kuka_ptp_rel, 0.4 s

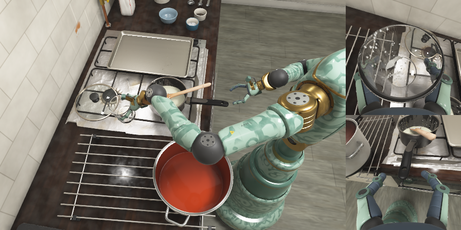R joints 37 14 -74 133 11 -74 128, 258 141 150, 45 71 -55, 83 -56 -4, 54, tips 0 -33 96, 0 33 97. L joints 72 81 -77 88 -140 55 -10, 441 527 188, 55 54 -63, 77 -62 15, 68, tips 0 38 96, 0 -41 96. Torso joints 490. Camera -77 673 952, 43 -31 -85, -59 -81 0

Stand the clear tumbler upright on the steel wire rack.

R: GRIP(55.0)
L: PTP_REL {A1 -3.19, A2 -4.59, A3 -2.24, A4 -16.63, A5 -5.00, A6 -1.55, A7 2.34}
L: GRIP(52.6)
